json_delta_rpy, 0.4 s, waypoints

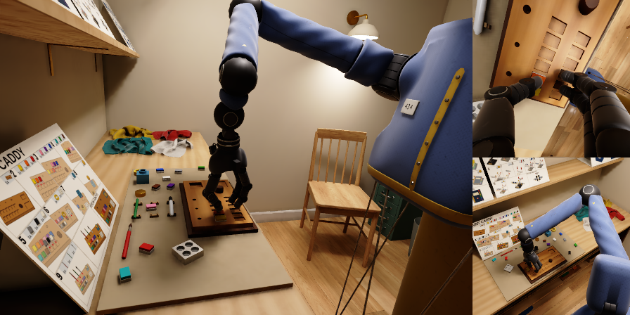R 646 -71 875, -6 -14 -99, -89 -45 12, 32, tips 0 -28 176, 15 27 178, -15 27 179. Base. Camera 740 645 1237, -15 -94 -30, -99 13 8

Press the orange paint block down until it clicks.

{"arm": {"position": {"x": -1.2, "y": -0.1, "z": -12.7}, "rotation": {"roll": -0.1, "pitch": 0.2, "yaw": 0.0}, "grip": 0.22, "thumb": {"thumb_x": 0.0, "thumb_y": -0.5, "thumb_z": 0.2}, "index": {"index_x": 0.0, "index_y": -0.7, "index_z": 0.1}, "middle": {"middle_x": 0.0, "middle_y": -0.3, "middle_z": -0.1}}, "base": {"forward": -0.1, "left": 0.0, "turn_left": 0.0}}
